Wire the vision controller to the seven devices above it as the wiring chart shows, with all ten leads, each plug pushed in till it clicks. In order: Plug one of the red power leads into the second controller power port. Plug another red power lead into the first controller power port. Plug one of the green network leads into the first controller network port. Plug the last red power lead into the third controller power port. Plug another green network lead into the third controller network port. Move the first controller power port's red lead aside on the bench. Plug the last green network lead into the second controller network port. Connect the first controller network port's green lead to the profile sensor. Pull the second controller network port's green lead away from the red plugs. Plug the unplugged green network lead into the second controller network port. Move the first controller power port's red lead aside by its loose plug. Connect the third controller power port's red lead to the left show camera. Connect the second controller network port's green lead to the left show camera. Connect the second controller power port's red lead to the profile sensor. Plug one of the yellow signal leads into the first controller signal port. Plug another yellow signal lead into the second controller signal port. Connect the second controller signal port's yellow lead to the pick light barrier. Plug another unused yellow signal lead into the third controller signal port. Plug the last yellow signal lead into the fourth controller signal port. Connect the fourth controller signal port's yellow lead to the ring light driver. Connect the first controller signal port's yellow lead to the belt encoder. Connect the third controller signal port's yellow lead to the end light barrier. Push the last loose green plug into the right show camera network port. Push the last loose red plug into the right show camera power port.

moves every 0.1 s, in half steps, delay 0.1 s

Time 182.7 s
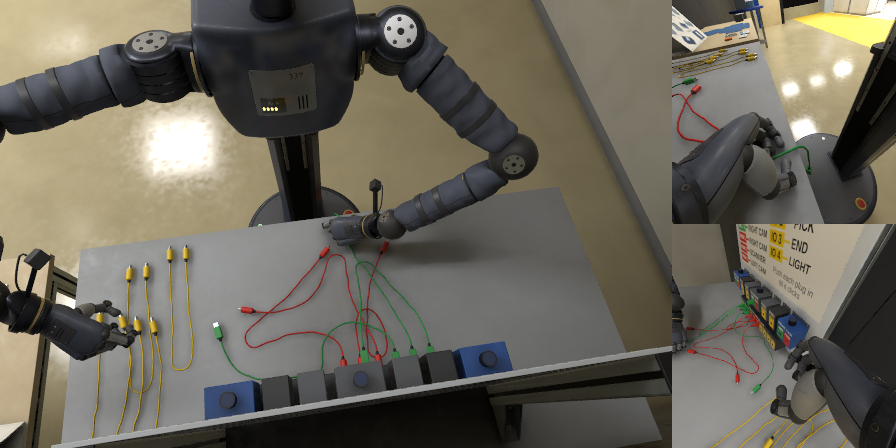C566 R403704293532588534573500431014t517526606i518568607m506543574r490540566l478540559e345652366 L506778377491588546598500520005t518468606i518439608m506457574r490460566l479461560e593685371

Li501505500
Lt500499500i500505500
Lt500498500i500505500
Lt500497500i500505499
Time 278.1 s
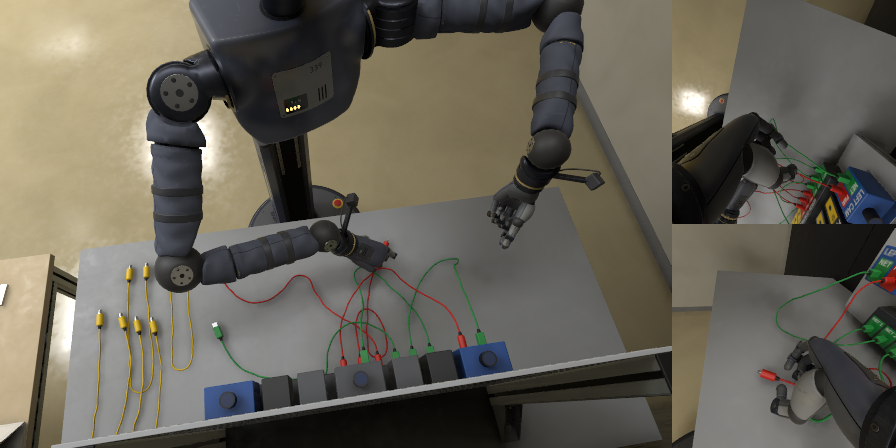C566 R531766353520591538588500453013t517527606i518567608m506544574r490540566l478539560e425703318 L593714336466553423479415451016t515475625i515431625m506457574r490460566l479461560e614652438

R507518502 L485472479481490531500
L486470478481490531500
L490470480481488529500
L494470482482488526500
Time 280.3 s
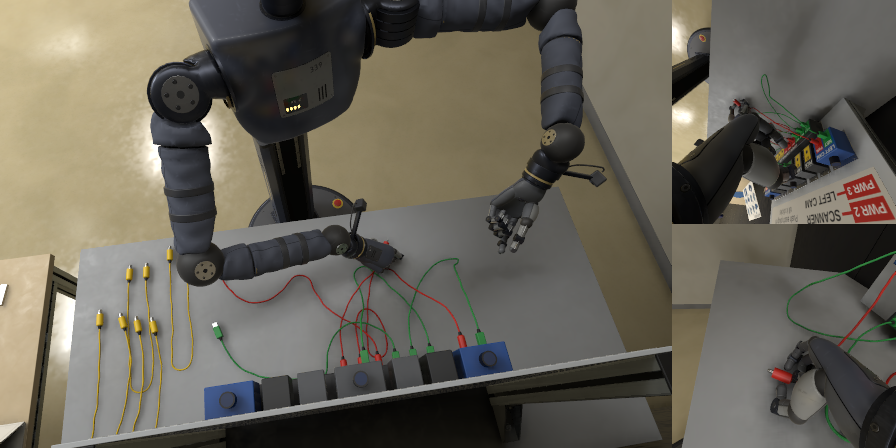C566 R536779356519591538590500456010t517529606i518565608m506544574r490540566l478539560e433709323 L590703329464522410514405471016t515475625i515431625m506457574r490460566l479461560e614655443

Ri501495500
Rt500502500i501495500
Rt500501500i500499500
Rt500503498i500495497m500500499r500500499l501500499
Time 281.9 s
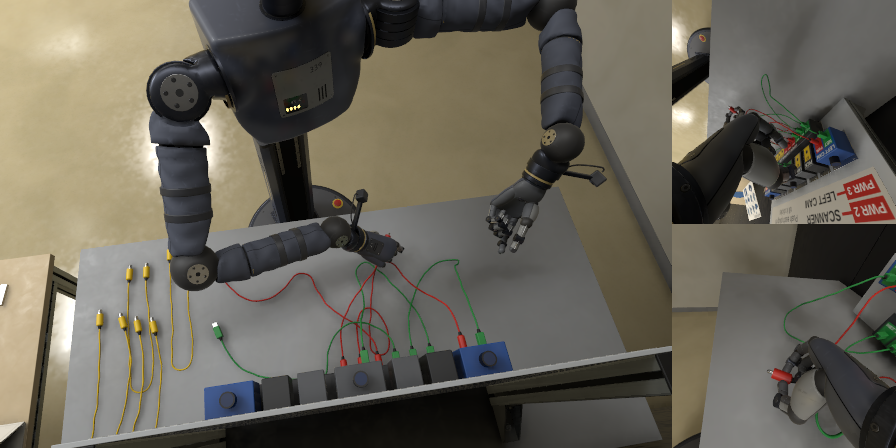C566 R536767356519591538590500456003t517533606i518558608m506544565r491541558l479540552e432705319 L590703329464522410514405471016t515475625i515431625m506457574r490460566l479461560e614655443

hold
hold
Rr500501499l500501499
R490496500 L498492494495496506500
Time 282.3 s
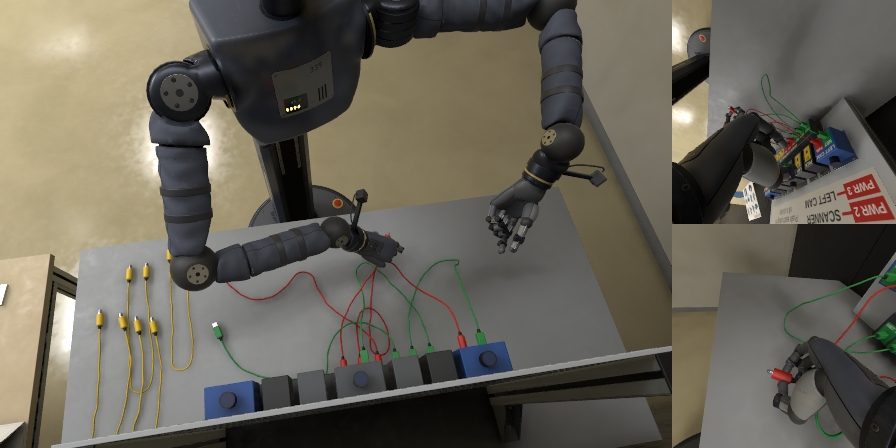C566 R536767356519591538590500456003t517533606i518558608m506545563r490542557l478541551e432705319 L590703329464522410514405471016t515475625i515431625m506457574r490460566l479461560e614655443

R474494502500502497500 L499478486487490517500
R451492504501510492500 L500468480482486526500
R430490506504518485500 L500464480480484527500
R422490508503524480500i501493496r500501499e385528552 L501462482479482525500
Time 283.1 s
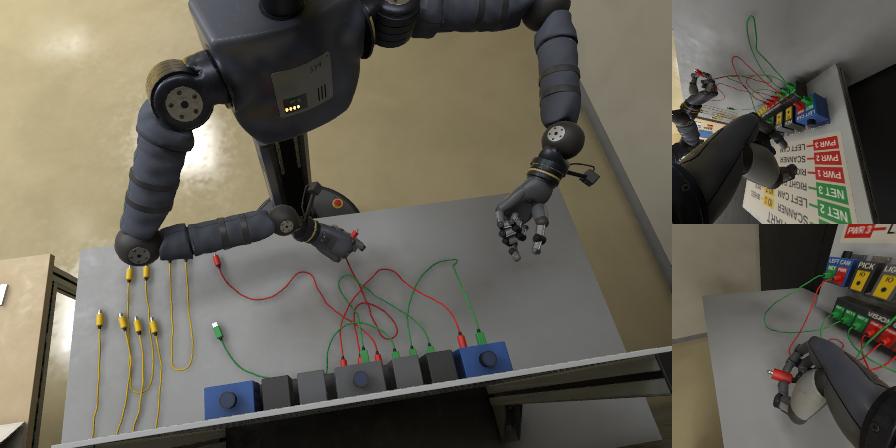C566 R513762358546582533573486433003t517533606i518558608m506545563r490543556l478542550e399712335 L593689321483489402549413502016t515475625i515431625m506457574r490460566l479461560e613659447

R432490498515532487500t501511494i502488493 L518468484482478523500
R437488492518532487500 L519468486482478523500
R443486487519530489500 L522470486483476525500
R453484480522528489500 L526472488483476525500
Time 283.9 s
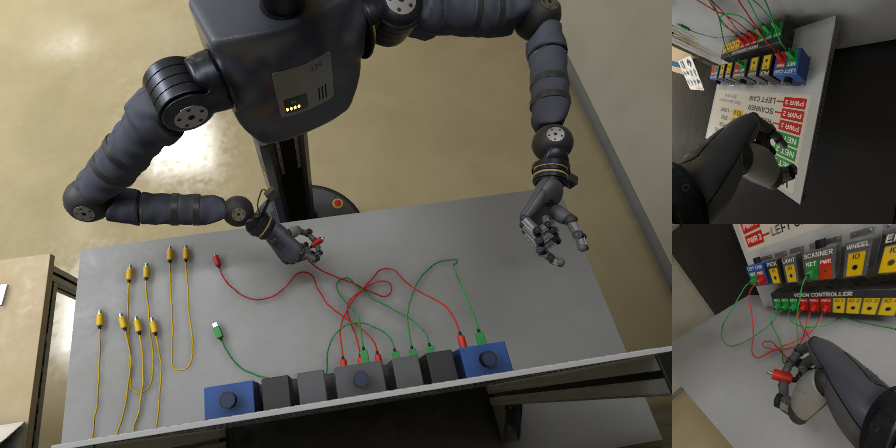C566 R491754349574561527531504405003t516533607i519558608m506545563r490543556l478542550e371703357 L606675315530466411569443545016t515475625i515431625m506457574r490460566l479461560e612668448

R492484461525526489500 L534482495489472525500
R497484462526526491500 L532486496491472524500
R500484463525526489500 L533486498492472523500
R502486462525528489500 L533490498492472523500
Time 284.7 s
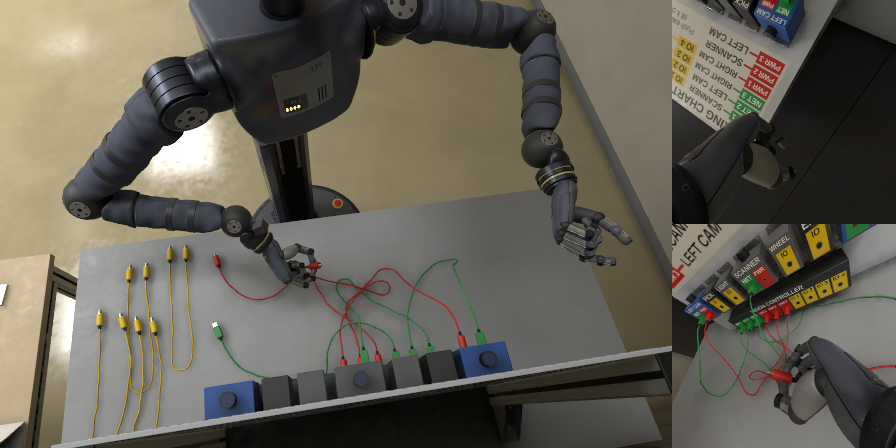C566 R492747331591540512495538408003t516533606i518559608m506545563r490543556l478542550e371705359 L623671315575477438557475578016t515475625i515431625m506457574r490460566l479461560e612673443

R508486464521528492500 L531504505499474526500
R510484463522530493500e523532515 L531508505500474527500
R510484463521530495500e532542526 L529510506501474529500
R511484465522530496500e538546524 L528512507503474528500
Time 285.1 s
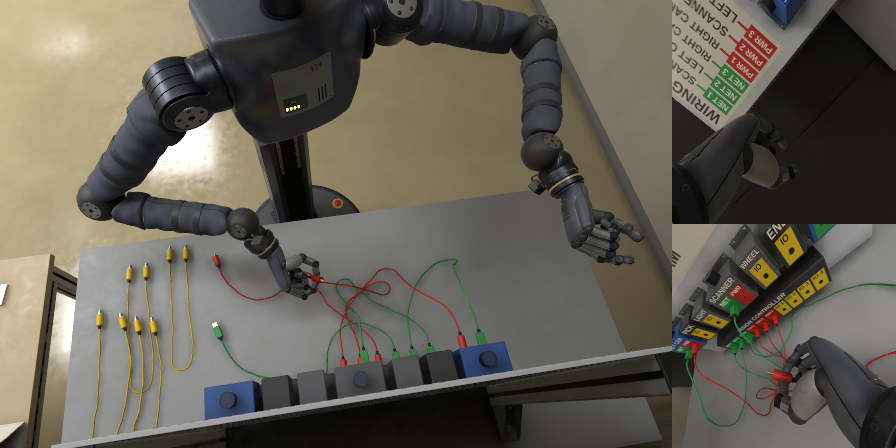C566 R494743323594534497478553418003t516533606i518559608m506545563r490543556l478542550e377712362 L630673317589495454545485588016t515475625i515431625m506457574r490460566l479461560e612673439

R511484465522530499500e545546514 L523514508503474528500
R513484463522530499500e557550517 L522516506504476529500
R514484462523532501500e567550510 L522520506507478530500e498506477
R516484461522530503500e573544491 L518522507507478530500
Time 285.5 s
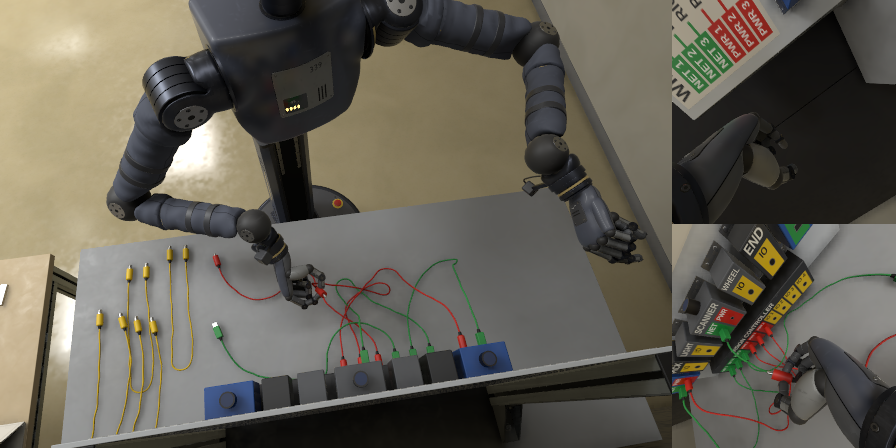C566 R496740314592535481462567436003t516533606i518559608m506545563r490543556l478542550e389722365 L636678319594516471531490595016t515475625i515431625m506457574r490460566l479461560e611674434

R516482461522530506500e587544493 L514524509508478531500
R516482461523528508500i502493496e597542494 L511522509508480531500
R520484463525528507500t501505497i502492495 L511522509508482531500
R523484463525528507500t501506497i502491495 L508526507509484533500
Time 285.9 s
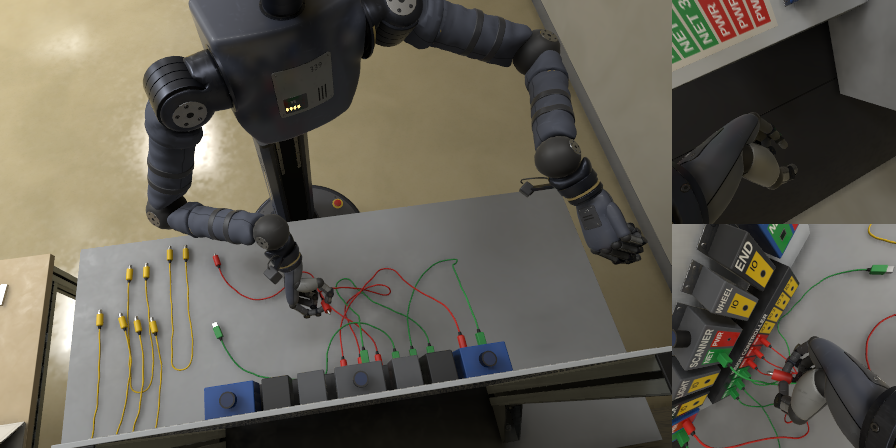C566 R500736305585544469447574459003t516533606i519558608m506545563r490543555l478542550e408730362 L638684322591540487518490598016t515475625i515431625m506457574r490460566l479461560e611674429

R524484462526526508500t501508496i501490494 L505526506510486535500
R525486457529524509500t501506497i501491496 L499526506510486535500
R528488450529524506500t501508496i501490495e589486445 L498526507510488535500
R529498444524520505500t501504498i501494497 L495526506510490535500
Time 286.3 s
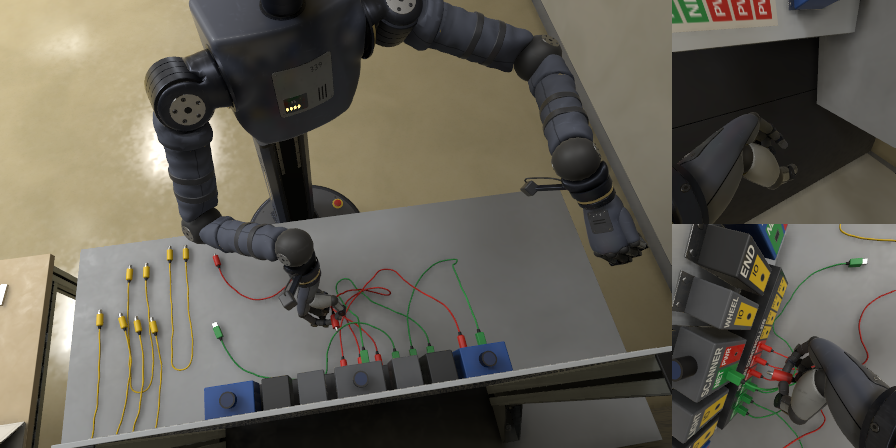C566 R505734295575555464438577486003t516533606i519558608m506545563r490543555l478542550e429730352 L638691324578563500511486598016t515475625i515431625m506457574r490460566l479461560e611673424

R525516442512510503500 L492524506510492535500
R515524449506504501500 L489524505510492535500
R504522462t501505497i502492496 L485522503512494536500
R501516477t501506496i502491495 L482520503512496536500
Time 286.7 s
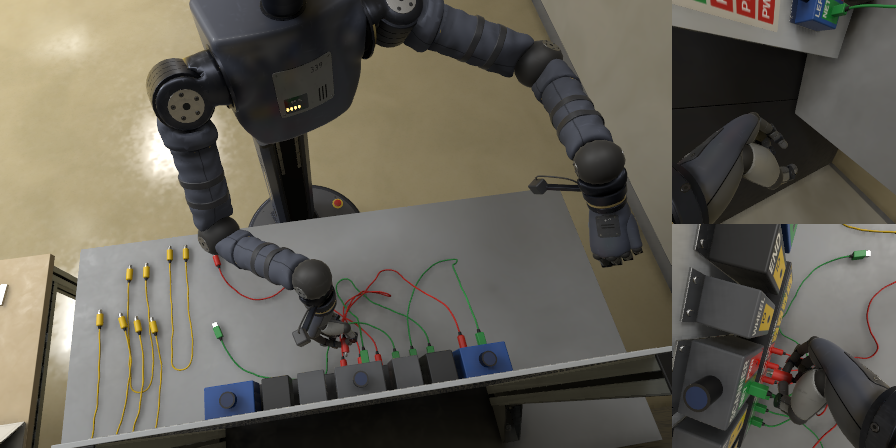C566 R509738284573559464436577495003t517533607i519558608m506545563r490543555l478542550e436728346 L635697325558581510510480598016t515475625i515431625m506457574r490460566l479461560e610673420

Rt500504498i501493497 L482518503509498536500
L482518503509500536500
L482516503509502536500
L478514501507502537500
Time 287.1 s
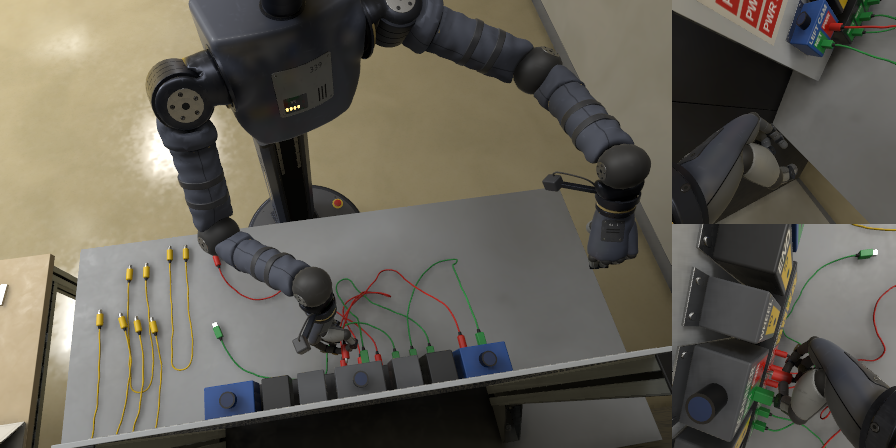C566 R509739283573558464436577495003t516533607i519558608m506545563r490543555l478542550e436727346 L630702326534593517516477596016t515475625i515431625m506457574r490460566l479461560e609673415

L478512501507504537500
L477510499507506537500
L477508499504506536500
L477508499504508536500
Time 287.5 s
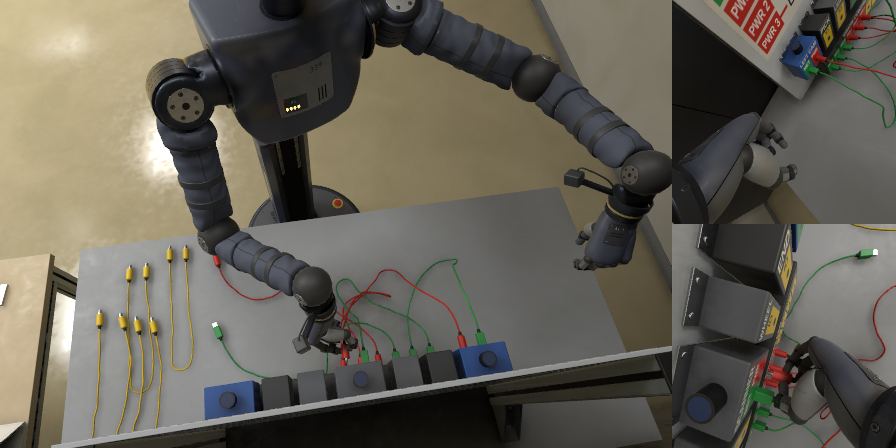C566 R509739283573558464436577495003t516533607i518558608m506545563r490543555l478542550e436727346 L625704326511597520525477594016t515475625i515431625m506457574r490460566l479461560e607673412

L478506501504510536500
L479502498502510536500
L480500500499510536500
L483500500499512536500
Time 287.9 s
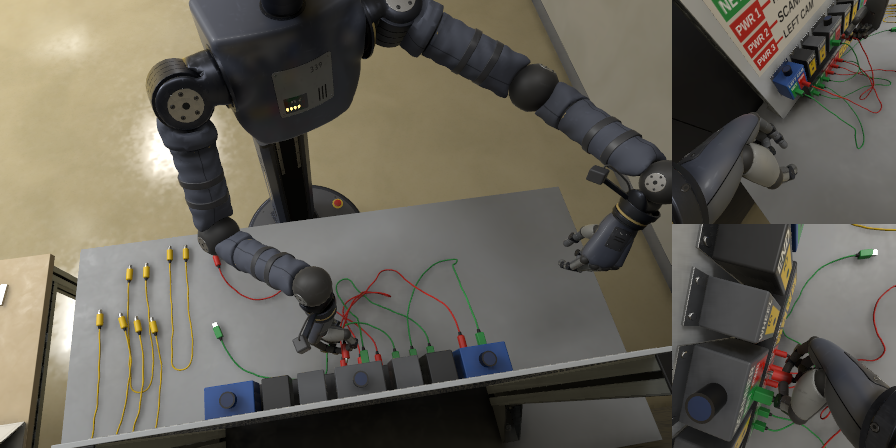C566 R509739283573558464436577495003t516533607i518558608m506545563r490543555l478542550e436727346 L619705326482596522538486591016t515475625i515431625m506457574r490460566l479461560e604674404

L484500499498514534500
L480498497498512531500
L474496499497510527500
L477496499497508517500
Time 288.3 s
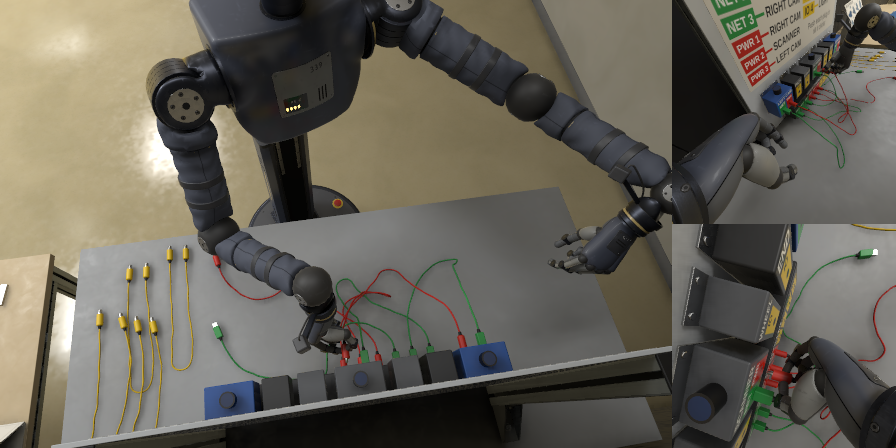C566 R509739283573558464436577495003t516533607i518558608m506545563r490543555l478542550e436727346 L614704326464590523548497588016t515475625i515431625m506457574r490460566l479461560e602673398

L488498501
hold
hold
hold
R499500498506504501500
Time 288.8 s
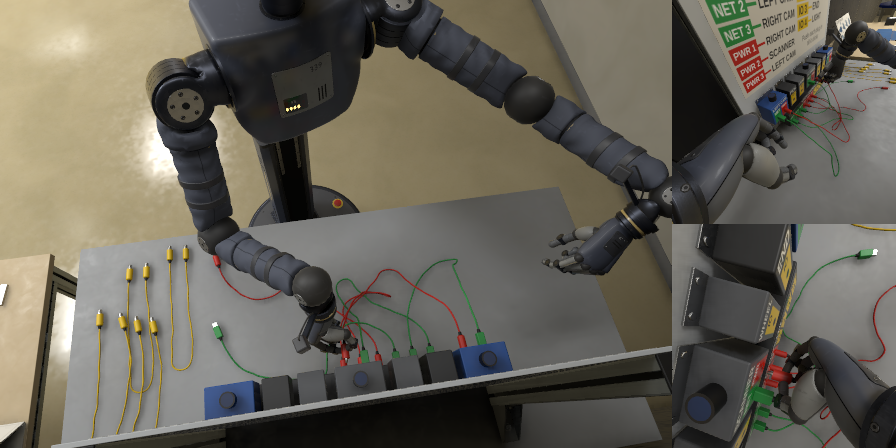C566 R509739283573558464436577495003t516533607i518558608m506545563r490543555l478542550e436727346 L612704326460588524550500586016t515475625i515431625m506457574r490460566l479461560e601673397

R499500496511508502500
R501500492508508501500
R501500492
R500500490
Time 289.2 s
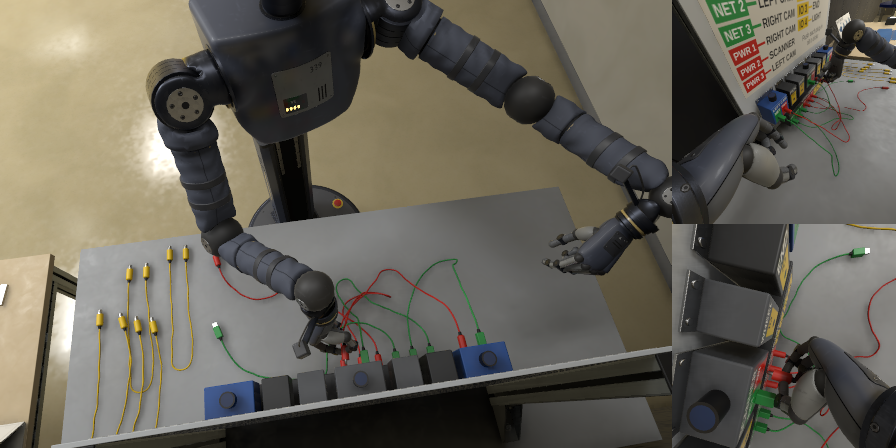C566 R509739282571561464435576502003t516533607i518558608m506545563r490543555l478542550e439727345 L612704326460588524550500586016t515475625i515431625m506457574r490460566l479461560e601673397

R500500490
R500500490
R501500492
Ri501493496
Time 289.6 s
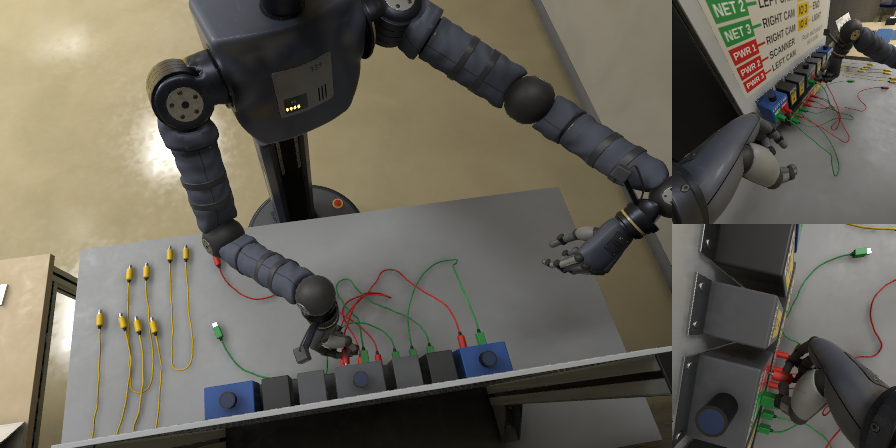C566 R509739280571561464435576502003t515533607i518558608m506545563r490543555l478542550e439726344 L612704326460588524550500586016t515475625i515431625m506457574r490460566l479461560e601673397

Rt502506496i502492495
Rt502507496i502490495
Rt502508495i502490494
R499498496t502509496i502488494
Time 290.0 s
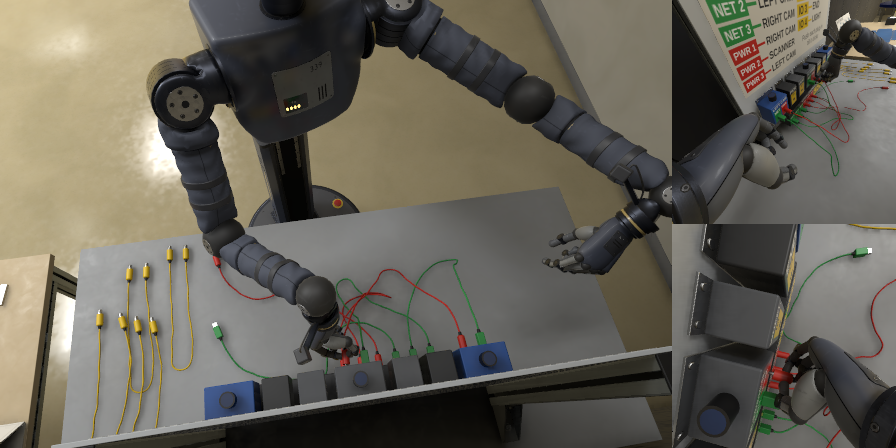C566 R509739280571561464435576502003t516533606i519558607m506545563r490543555l478542550e439726344 L612704326460588524550500586016t515475625i515431625m506457574r490460566l479461560e601673397

R500498493t503515492i503484490m500500501r500500501l500500501
R501496487498502501500t504523486i504477483
R501492484496504501500t505524484i504477482
R501490482494506499500i505476482
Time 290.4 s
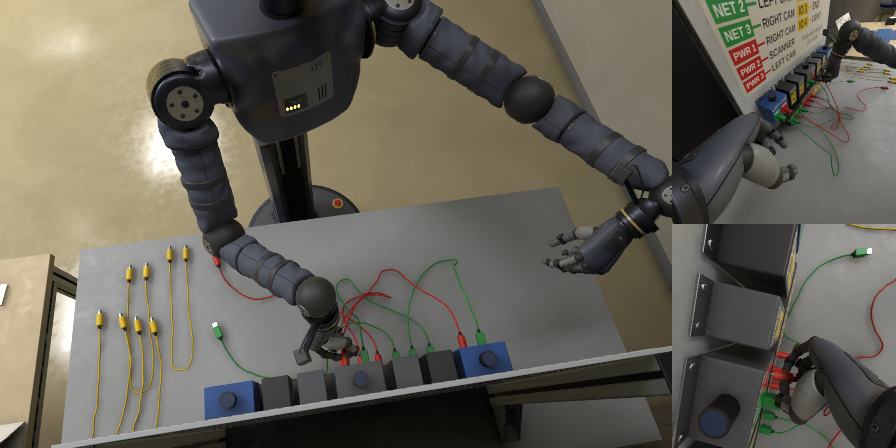C566 R509739280570561464435576502002t515534605i519558607m506545563r490543556l478542551e439726344 L612704326460588524550500586016t515475625i515431625m506457574r490460566l479461560e601673397

R503490478494506499500m500500499
R504492475494506499500t507524484i506476483r500500499
R503490473493504500500e499492486
R504492472494504499500
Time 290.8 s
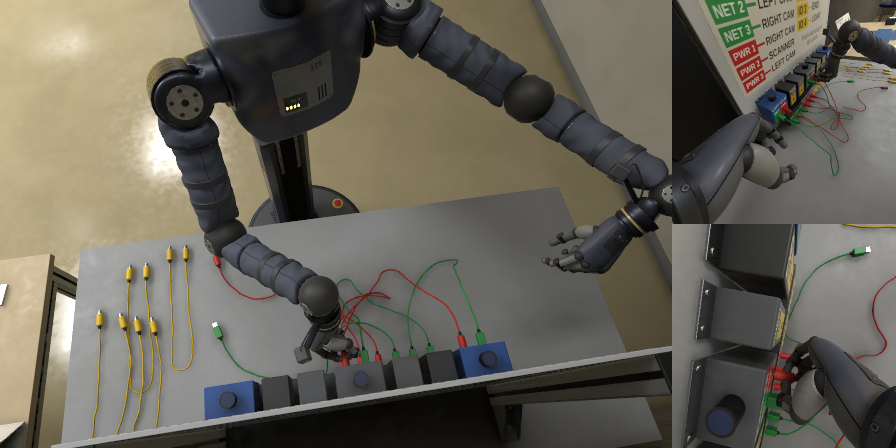C566 R509738277568560458435576503001t515536605i518559607m506545563r490543556l478542551e440725343 L612704327460589523550500586016t515475625i515431625m506457574r490460566l479461560e601673397

R504492472494504499500
R506490474494504499500
R503492478
R500496490
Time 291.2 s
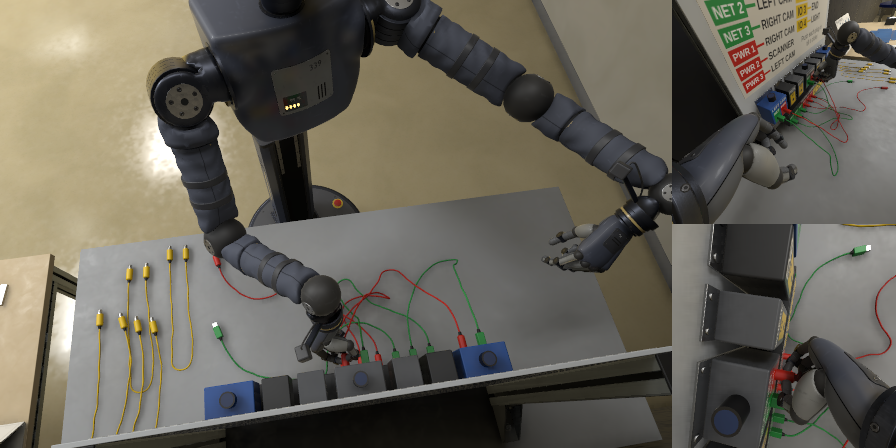C566 R510738277567559455435576503001t513537604i518559607m506545563r490543556l478542551e440725343 L612703327460589523550500586016t515475625i515431625m506457574r490460566l479461560e601673397

R496500498
hold
R498498497
hold
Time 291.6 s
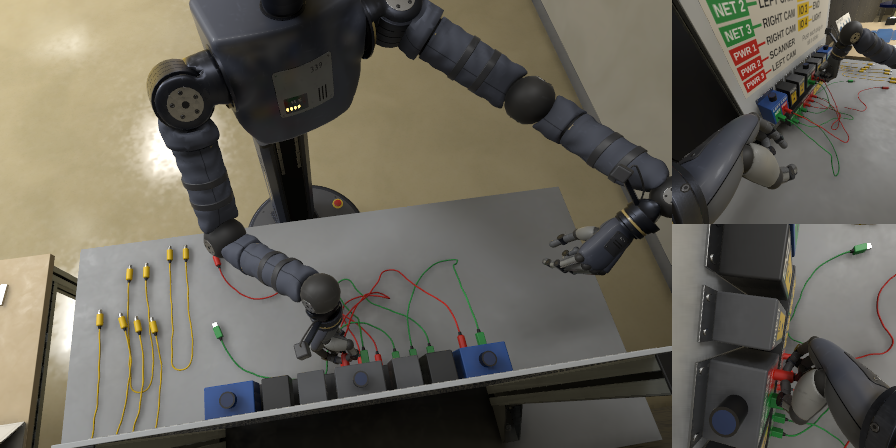C566 R509738277567559455435576502001t515536605i518559607m506545563r490543556l478542551e440726344 L612704326460588524550500587016t515475625i515431625m506457574r490460566l479461560e601673397

hold
Rt506522485i506476483
Rt505514494i503486492m500499504r500498502l501499502
Rt503498499i500501498m500498508r500498506l501499503
Rt502491501i499509500m500500507r500498509l500498505
R499500496t503490502i499510500m500500506r500499508l500499503
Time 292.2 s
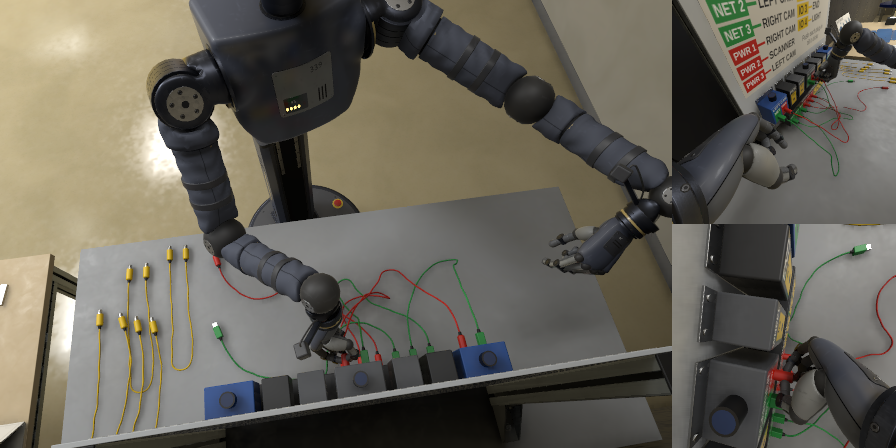C566 R509738277567559455435576502005t516532605i518562607m506543569r490540561l478540554e440726344 L612704326460588524550500586016t515475625i515431625m506457574r490460566l479461560e601673397

Rt501490503i499509501m500500505r499500506
Rt500497500i499503500r499500504l500500502
Rm500500503r500500503
Ri500498500m500501503
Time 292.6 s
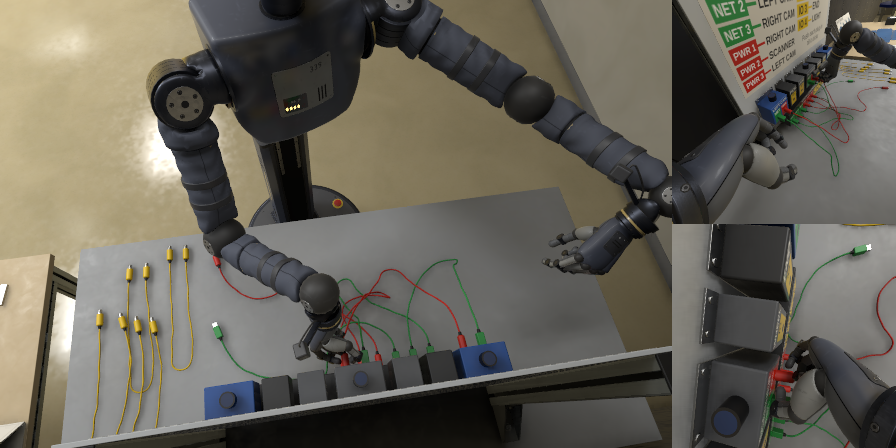C566 R509738277567559455435576502017t517524607i517570607m506543573r490540567l478540557e440726344 L612704326460588524550500586016t515475625i515431625m506457574r490460566l479461560e601673397

Ri500499500r500501501l501500502
hold
R499504498m499501502
hold
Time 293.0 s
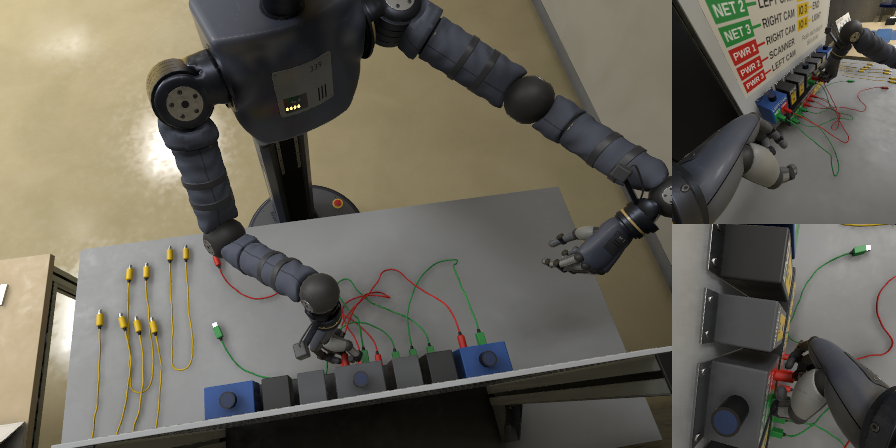C566 R509738277567559455435576502016t517525606i517569607m507543574r490540568l479539559e440726344 L612704326460588524550500586016t515475625i515431625m506457574r490460566l479461560e601673397

Rr500500499
R496498498
R483486500r500500499
R465474506500498500500r500500499
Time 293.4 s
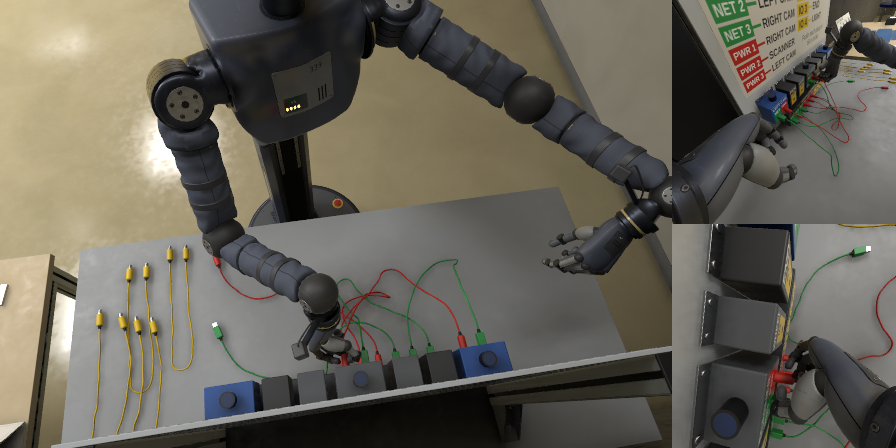C566 R508738277567559455435576502016t517525606i517569607m506544575r490540567l479540559e439726344 L612704326460588524550500586016t515475625i515431625m506457574r490460566l479461560e601673397

R442464515498494501500m500500499
R433466520494488502500e436502504
R441486518488478504500
R456508517485468506500
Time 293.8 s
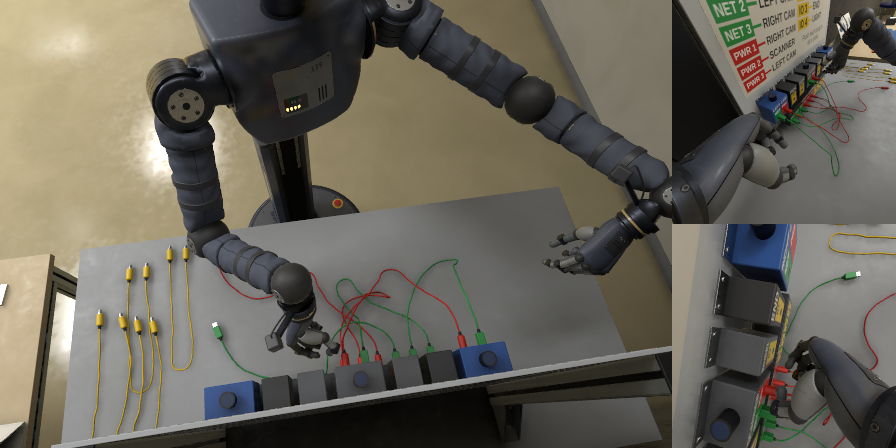C566 R495731281570558458434575492016t517525606i517569607m506544575r490540567l479540559e426727345 L612704326460588524550500586016t515475625i515431625m506457574r490460566l479461560e601673397

R468516514484466505500
R475514511482466503500t500501500i500499500
R480514510482466503500t501506498i501494498m501500498r500500498l500500499
R481516509484466505500t500502500i500498500m501500500r500500499l500499500
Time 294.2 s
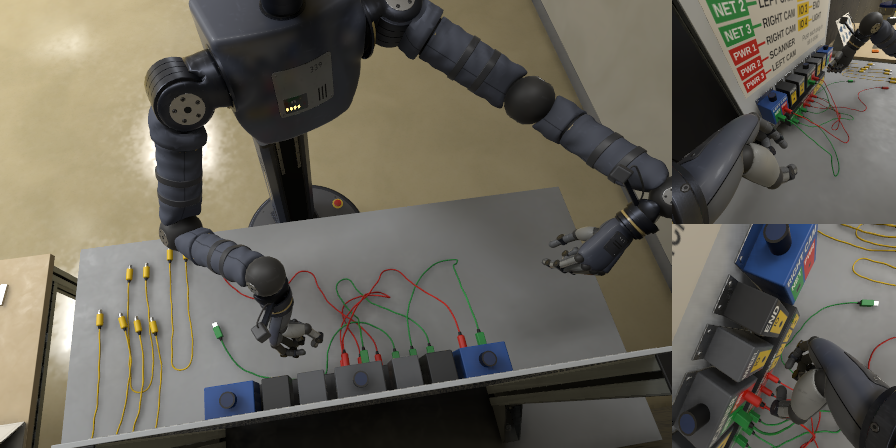C566 R489734284578556471437570465014t517527606i517567607m506544574r490540566l479540559e410726350 L612704326460588524550500586016t515475625i515431625m506457574r490460566l479461560e601673397

R480516507484466502500t501508498i501493498m500500498r500500498l500500499
R481516509484466502500t500498501i500500501m500500501r500500501l500500501e433480514
R481516509484466502500t500498501i500502501r500500501
R481516509486466501500
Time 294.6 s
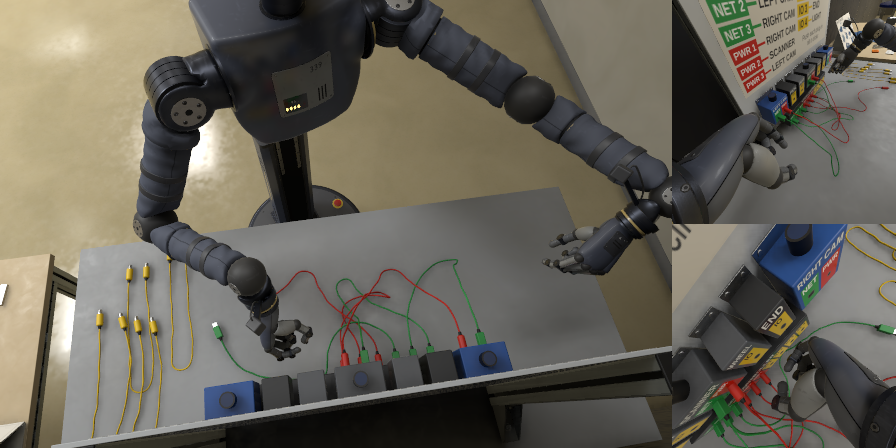C566 R485738286582555485448562442010t517529606i518565607m506544574r490540566l479539559e397722353 L612704326460588524550500586016t515475625i515431625m506457574r490460566l479461560e601673397

R481518509484466499500
R483520507484466499500
R483518507486466501500
R481518509486464501500
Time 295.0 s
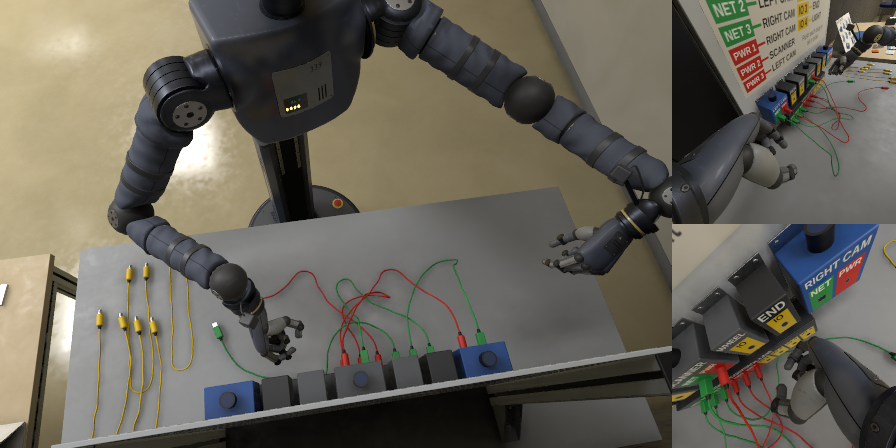C566 R482742288584554499464556425013t517528606i518567608m507544574r490540566l478539560e388718355 L612704326460588524550500586016t515475625i515431625m506457574r490460566l479461560e601673397

R481520509484464499500
R481518509486466498500
R480518510487466499500
R481518511487464499500
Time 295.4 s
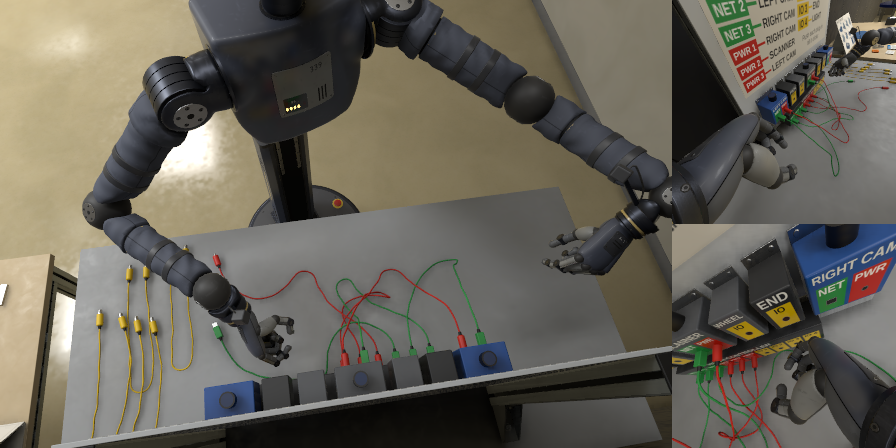C566 R477746291582555518489546412013t517528606i518567608m507544574r490540566l478539560e376708354 L612704326460588524550500586016t515475625i515431625m506457574r490460566l479461560e601673397

R481518511486464498500e468450476
R479516513486464498500
R477516512487464499500
R477514512487464499500
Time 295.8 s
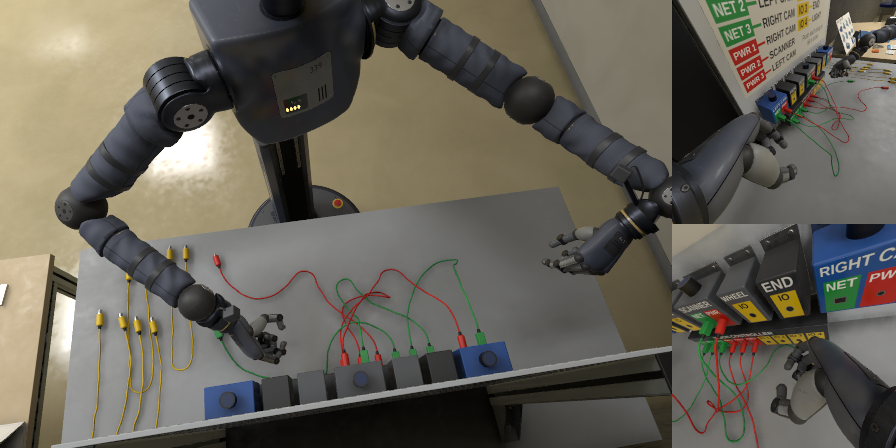C566 R473750294576556532511538408013t517528606i518567608m507544574r490540566l478539560e371700350 L612704326460588524550500586016t515475625i515431625m506457574r490460566l479461560e601673397

R478512514487464499500
R477512517487464499500
R476512518487464499500
R474512519487464499500
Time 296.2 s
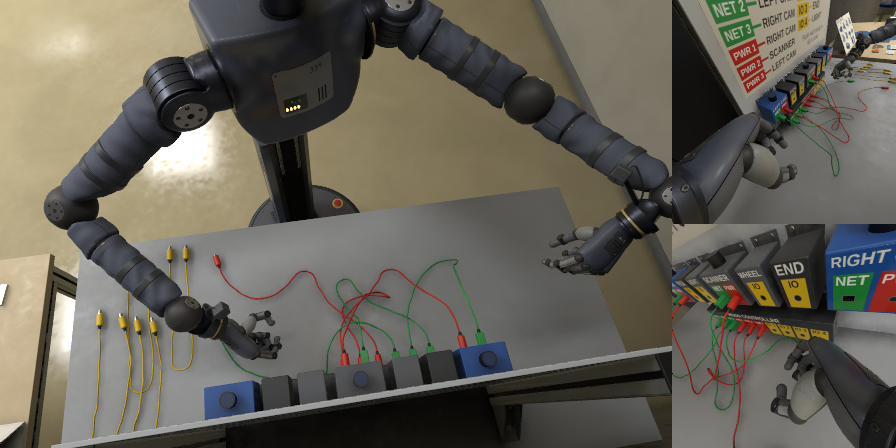C566 R467753298564560547539528412013t517528606i518567608m507544574r490540566l478539560e369695349 L612704326460588524550500586016t515475625i515431625m506457574r490460566l479461560e601673397

R474512519487464499500
R473510520486464501500
R469508522486464501500
R469506525486462501500
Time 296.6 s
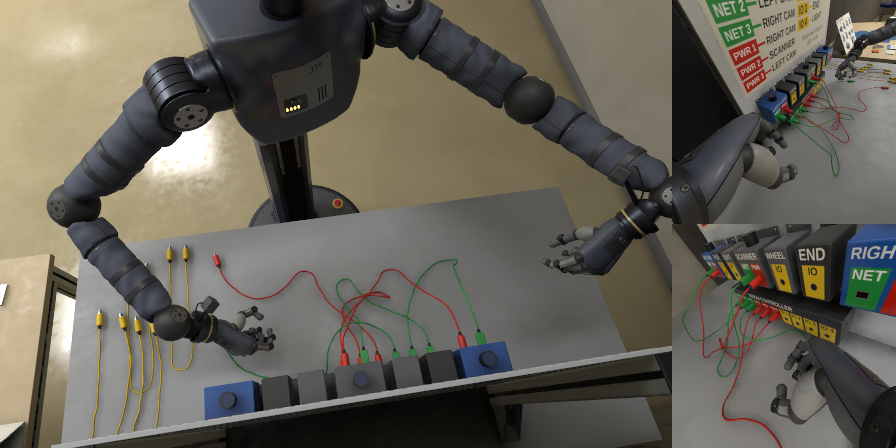C566 R461755303552565556559520422013t517528606i518567608m507544574r490540566l478539560e369696350 L612704326460588524550500586016t515475625i515431625m506457574r490460566l479461560e601673397

R469504525486464501500
R464504526486464501500
R461502528486464501500
R462500530486464501500
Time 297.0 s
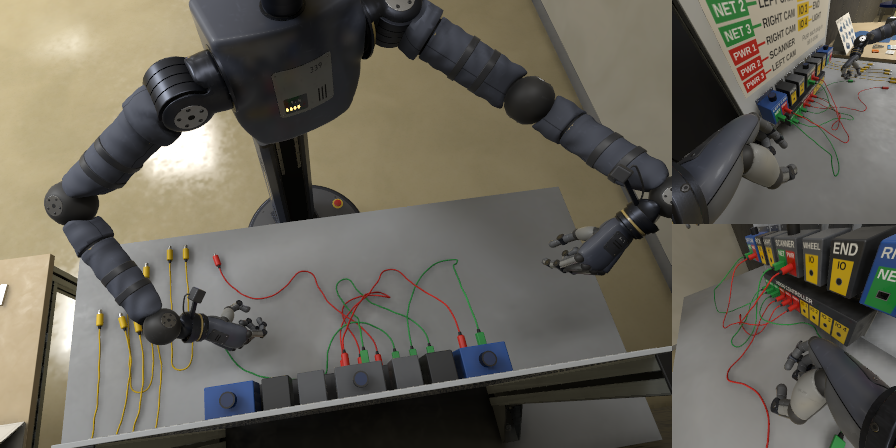C566 R452757309534572560580511441013t517528606i518567608m507544574r490540566l478539560e368695351 L612704326460588524550500586016t515475625i515431625m506457574r490460566l479461560e601673397

R461498531486466501500
R458496533484466499500
R454496536484464499500
R451494538486464498500
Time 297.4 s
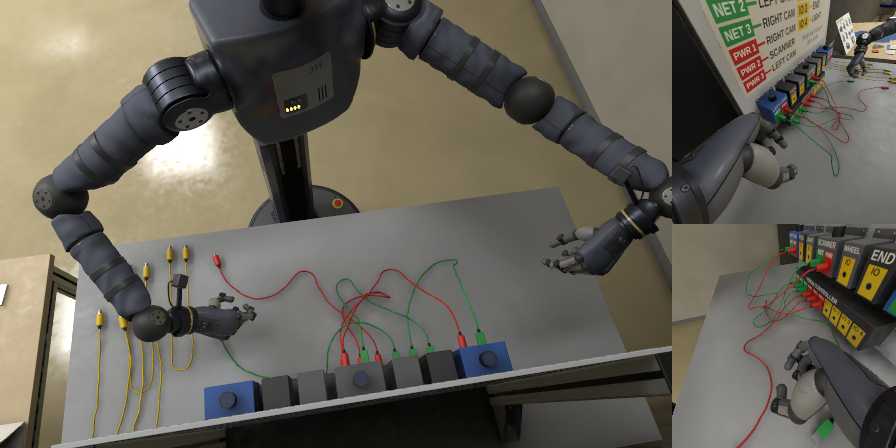C566 R442756317518580558593505464013t517528606i518567608m507544574r490540566l478539560e364690353 L612704326460588524550500586016t515475625i515431625m506457574r490460566l479461560e601673397

R450494539486466498500
R445496540486466498500
R444496541488464497500
R442498543489464498500
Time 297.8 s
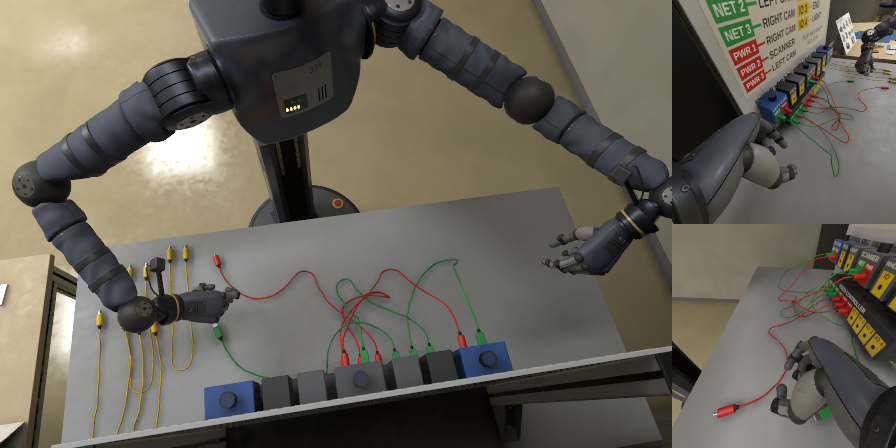C566 R431756324506585552599501486013t517528606i518567608m507544574r490540566l478539560e360683355 L612704326460588524550500586016t515475625i515431625m506457574r490460566l479461560e601673397

R443502544490464497500e485458506
R440506544492462499500e487466509
R439508542493462500500e489478513
R437514543494462499500e490486517
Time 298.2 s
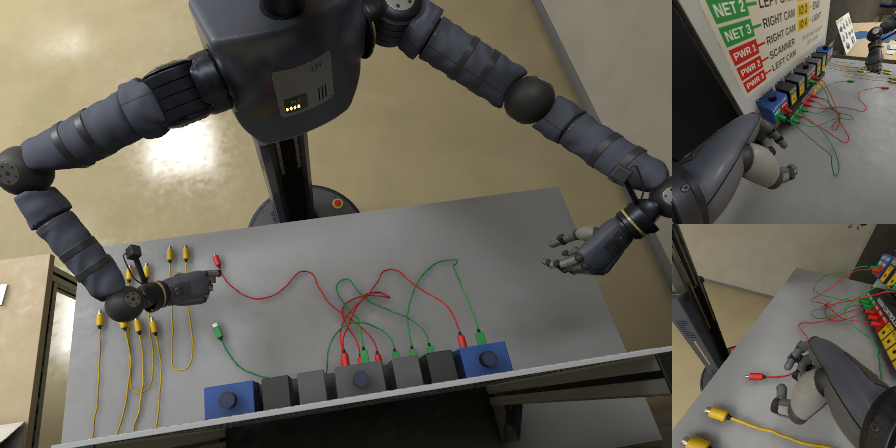C566 R416757334492589545598500518013t517528606i518567608m507544574r490540566l478539560e356674358 L612704326460588524550500586016t515475625i515431625m506457574r490460566l479461560e601673397

R435522543494462499500e492490516
R438532540496468501500
R450540539498480501500
R464542536500490500500
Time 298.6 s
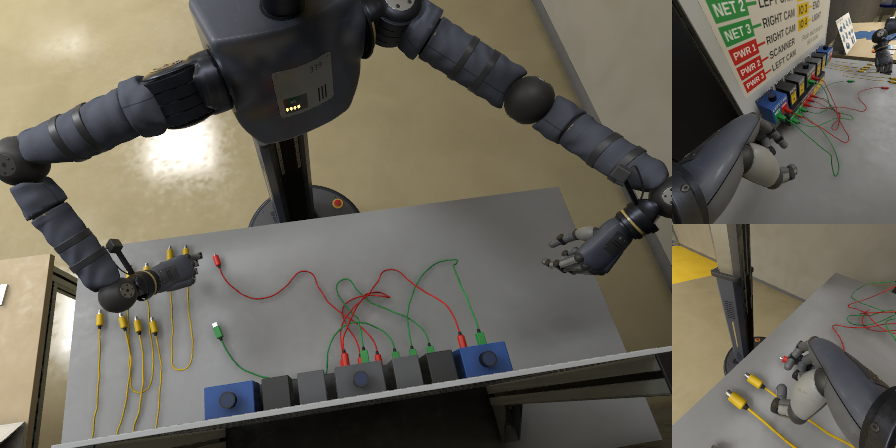C566 R404762342484591539592500538013t517528606i518567608m507544574r490540566l478539560e355673361 L612704326460588524550500586016t515475625i515431625m506457574r490460566l479461560e601673397

R482538526
R498526514
R501512504
hold
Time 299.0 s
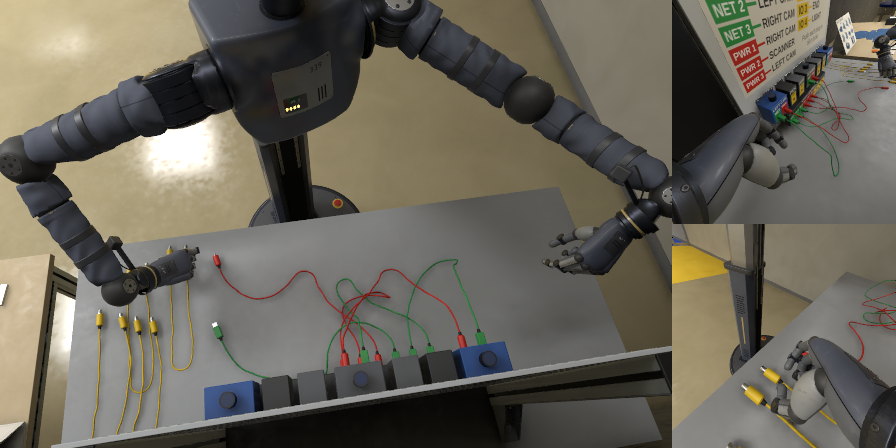C566 R400769347483591539591500541013t517528606i518567608m507544574r490540566l478539560e355676364 L612704326460588524550500586016t515475625i515431625m506457574r490460566l479461560e601673397

hold
R510512507
R519524513498500501500
R517528510
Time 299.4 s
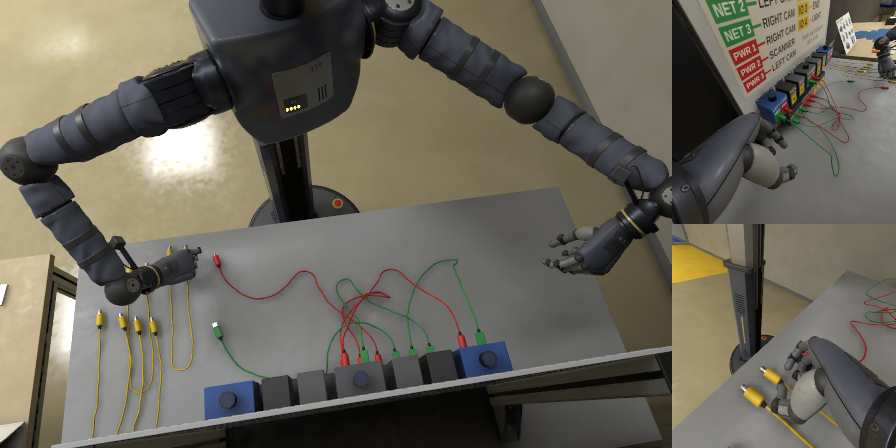C566 R402772348483591538591500541013t517528606i518567608m507544574r490540566l478539560e355678364 L612704326460588524550500586016t515475625i515431625m506457574r490460566l479461560e601673397

R508528504
R503526500500500500500
R498520501
R496510505
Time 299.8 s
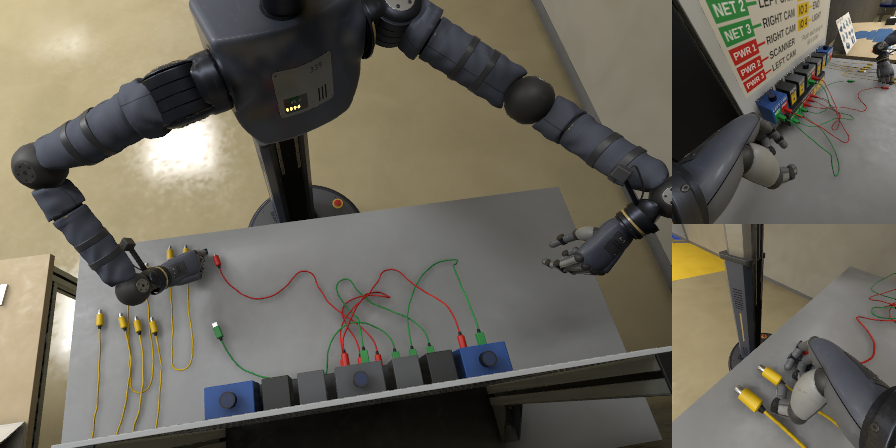C566 R403777349482591538591501541013t517528606i518567608m507544574r490540566l478539560e357683365 L612704326460588524550500586016t515475625i515431625m506457574r490460566l479461560e601673397

R494504512
R493502515
R493502515
R497502510
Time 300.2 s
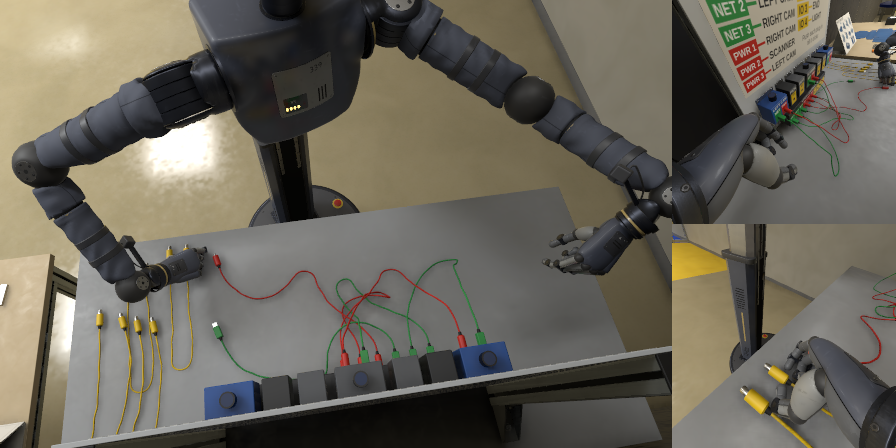C566 R402778351482591538591501541013t517528606i518567608m507544574r490540566l478539560e356683366 L612704326460588524550500586016t515475625i515431625m506457574r490460566l479461560e601673397

hold
hold
hold
hold
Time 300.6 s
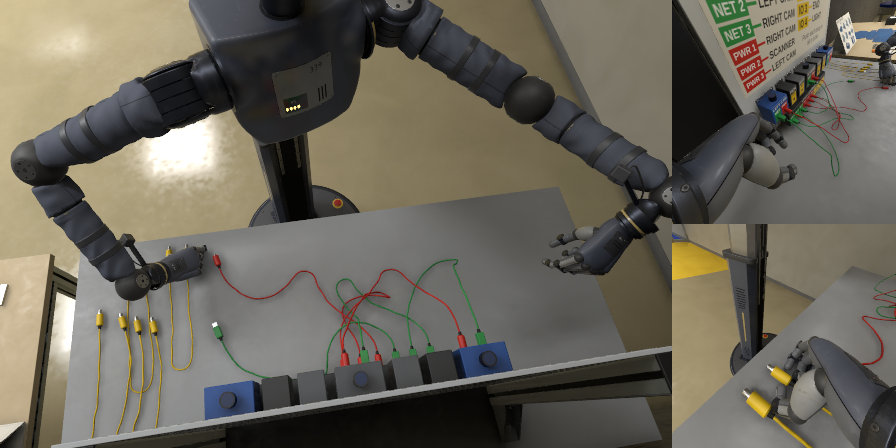C566 R402779352482591538591501541013t518528606i518567608m507544574r490540566l478539560e356683367 L612704326460588524550500586016t515475625i515431625m506457574r490460566l479461560e601673397

hold
Rt500505500i500495500
hold
Ri500495500
